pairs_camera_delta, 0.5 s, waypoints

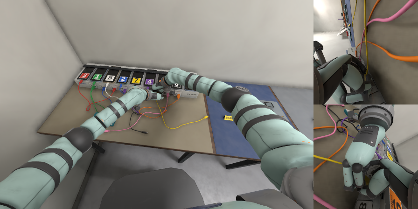R -1 -65 726, 1 50 86, -98 -17 11, 4, tips 16 26 91, 22 48 90, 5 37 52. L 2 -55 715, 6 -18 98, -99 -10 4, 5, tips 17 -27 89, 15 -52 91, 5 -37 61. Base. Head -9 46. Camera 1331, 2 -58 -81

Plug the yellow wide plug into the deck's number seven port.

R: position x=+0 y=+0 z=+0 rotation rx=-0.3 ry=+0.0 rz=-0.1 grip=-4 thumb thumb_x=+5 thumb_y=+15 thumb_z=-7 index index_x=-5 index_y=-10 index_z=-6 middle middle_x=+1 middle_y=+0 middle_z=+1 | L: position x=-9 y=+6 z=-26 rotation rx=+0.0 ry=+0.5 rz=+0.2 grip=+19 thumb thumb_x=-6 thumb_y=+15 thumb_z=+1 index index_x=-1 index_y=-9 index_z=+0 middle middle_x=+0 middle_y=+0 middle_z=+2 | base forward=+0 left=+0 turn_left=+0.0
